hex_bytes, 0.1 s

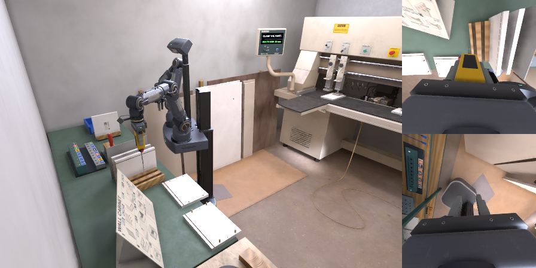R -390 789 2215, 0 100 0, 49 0 87, 34. L -338 609 1183, -1 100 1, -47 -1 88, 42. Base. Camera 946, 0 43 90, 100 1 0

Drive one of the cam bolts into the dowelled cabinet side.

800800800800800800B1080770089C80580087AB5D800800800
